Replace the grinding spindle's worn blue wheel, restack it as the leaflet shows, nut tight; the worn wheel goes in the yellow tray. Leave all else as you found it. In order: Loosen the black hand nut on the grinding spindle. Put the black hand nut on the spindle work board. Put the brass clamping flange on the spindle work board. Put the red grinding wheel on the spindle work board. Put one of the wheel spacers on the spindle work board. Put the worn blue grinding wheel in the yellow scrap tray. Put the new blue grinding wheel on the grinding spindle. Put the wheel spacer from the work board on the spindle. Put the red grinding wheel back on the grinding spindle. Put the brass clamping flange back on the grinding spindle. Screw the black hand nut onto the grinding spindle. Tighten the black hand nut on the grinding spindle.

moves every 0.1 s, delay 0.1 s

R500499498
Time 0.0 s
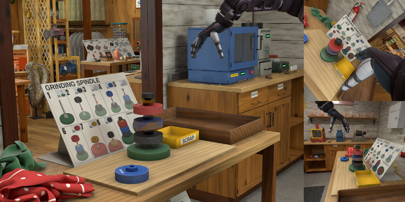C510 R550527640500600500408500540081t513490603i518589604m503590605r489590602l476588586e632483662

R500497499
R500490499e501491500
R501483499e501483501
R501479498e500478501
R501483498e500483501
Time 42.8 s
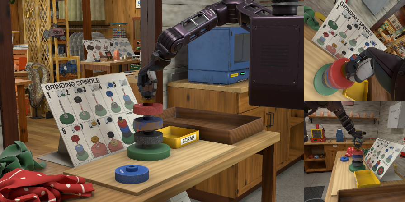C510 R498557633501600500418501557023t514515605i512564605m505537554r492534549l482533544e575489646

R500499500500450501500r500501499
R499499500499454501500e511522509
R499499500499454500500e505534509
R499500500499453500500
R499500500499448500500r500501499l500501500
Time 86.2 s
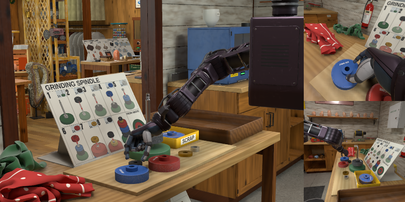C510 R489598576478587455411500545022t513516604i513563605m506537561r492534555l482533549e558535637

R495514492m500500501r500500501l500500501e494509491
R498507496t500504500i500494500e497503496
R500503499t500504500i500495500
Rt501518497i502483497m500500498r500500498l501500498
Rt503530491i504471490m500500497
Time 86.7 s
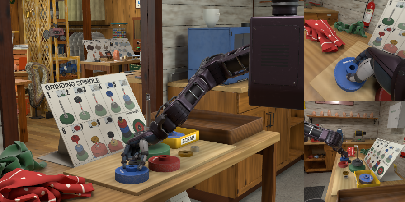C510 R487602574477587455411500545021t513516604i513563605m505537562r492534555l482533550e555539634

Rt503537485i505464484r500500497
Rm500500497l500500498
Rt503537484i502464482r500500498
Rm500500497r500500498l500500498
R501498500r500500498l500500498
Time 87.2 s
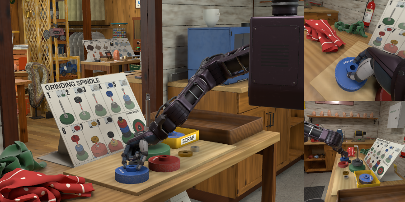C510 R487602574478587455411500545016t513520604i514560605m505537558r492534552l482533547e555539633

R501492500m500500497r500500498
R501480502
R501466504500501500500t505533486i505467485m500500498r500500498l500501498
R503456511500502500500t506536484i505464483m500501498e504468514
R505453521500505500500r500501498e511464519
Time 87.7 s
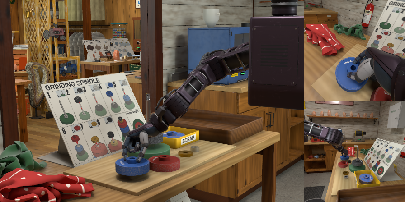C510 R487594575477587455411500546016t512520604i512560605m505537554r492534549l482534544e556536635

R507453530500506500500l500501499e517461521
R508453534500507500500e522462521
R509453535500507500500e525463519
R509453535500507500500t505536482i505466482r499501499e528465518
R508456534500507500500t499489504i497512505m500499510r500499508l501498507
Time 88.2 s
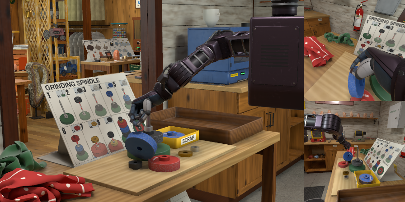C510 R490572590472586458416500555000t513536600i515542600m505538553r492535548l482535543e564518645

R507457533501507500500
R505471522
R503487509i499505502m500500502r500500502
R500498500t500498501
hold
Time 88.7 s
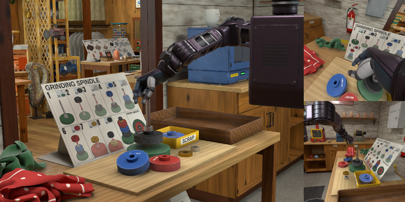C510 R493559602469587460421500561008t513525604i513554605m505536562r492534555l482533550e574508650

hold
hold
hold
hold
hold
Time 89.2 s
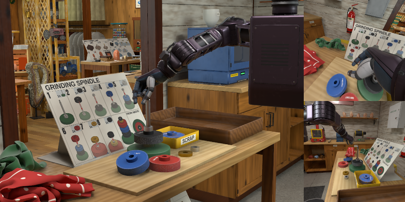C510 R493559602470587461421500561008t513524605i513554606m505536562r492534555l482533550e574508650

R498510494503499498500t500493500i500507500
R496522488506498497500t500484500i500516500
R493537482511497494500
R491547478513496493500e460517479
R490550476515496492500
R491549477514496493500
